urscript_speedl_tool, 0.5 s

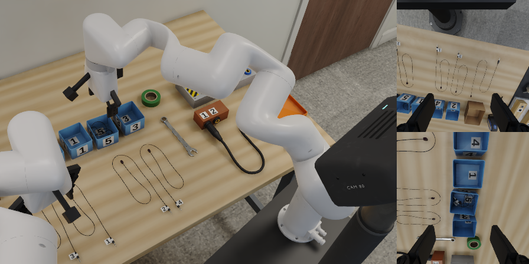R -152 1033 911, 0 100 0, -61 0 79, 88. L -220 962 536, 0 100 0, -70 0 -71, 89. Camera 1193, 9 78 62, 99 -11 0

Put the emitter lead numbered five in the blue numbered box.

speedl(in_tool([-0.004, -0.003, -0.017, -0.01, -0.01, 0.00]), a=5) # right
rq_move(2) # right
speedl(in_tool([0.000, 0.000, 0.000, 0.00, 0.00, 0.00]), a=5) # left
rq_move(0) # left
